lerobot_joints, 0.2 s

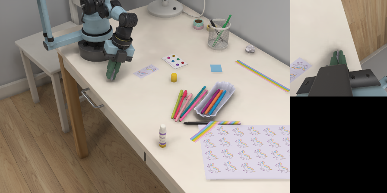R joints -4 6 158 -19 96 17, 204 -54 26, -8 -33 -94, -23 -91 34, 6. Camera 1207 -529 802, -67 41 -62, 54 84 -2
{"j1.pos": -4.4, "j2.pos": 6.3, "j3.pos": 157.8, "j4.pos": -19.0, "j5.pos": 96.1, "j6.pos": 17.3, "grip.pos": 7}

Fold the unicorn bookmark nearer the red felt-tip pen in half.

{"j1.pos": -9.1, "j2.pos": 10.3, "j3.pos": 162.6, "j4.pos": -23.8, "j5.pos": 99.8, "j6.pos": 21.0, "grip.pos": 30}
